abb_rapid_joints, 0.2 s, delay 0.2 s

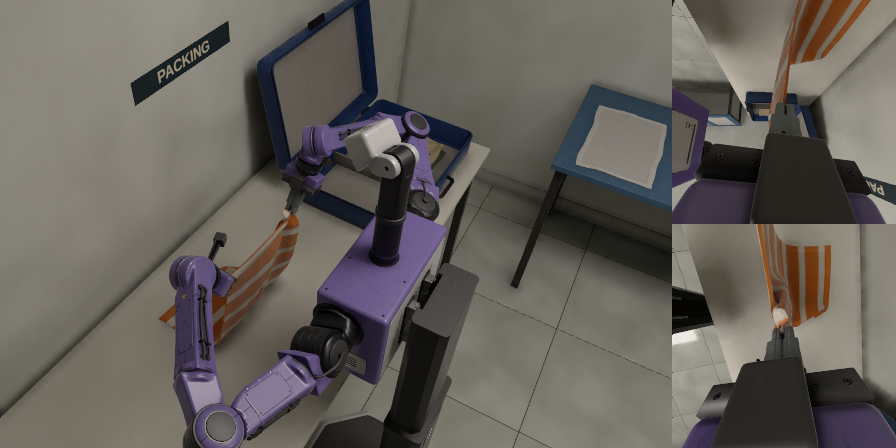R joints 108 65 100 131 -38 -99 8, 378 -133 397, 15 34 -93, 99 0 16, 5. L joints 153 79 47 133 -30 -74 155, 378 160 396, 13 -62 -78, 99 0 16, 2. Torso joints 831. Base. Camera -265 884 1535, 32 -64 -70, -87 -49 5
T_ROB_R: MoveAbsJ [108.3,65.1,99.7,131.3,-37.6,-98.7,8.2], vmax, fine, tool0;
T_ROB_R: g_MoveTo 5.4;
T_ROB_L: MoveAbsJ [153.3,79.3,46.8,133.0,-29.6,-74.3,155.3], vmax, fine, tool0;
T_ROB_L: g_MoveTo 1.6;
Set_torso [831.0];
Set_base [0.0,0.0,0.0];

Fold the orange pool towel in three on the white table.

T_ROB_R: MoveAbsJ [105.9,68.9,96.2,137.8,-36.2,-96.3,9.7], vmax, fine, tool0;
T_ROB_R: g_MoveTo 4.2;
T_ROB_L: MoveAbsJ [152.6,86.5,42.5,139.8,-31.7,-78.1,161.0], vmax, fine, tool0;
T_ROB_L: g_MoveTo 0.3;
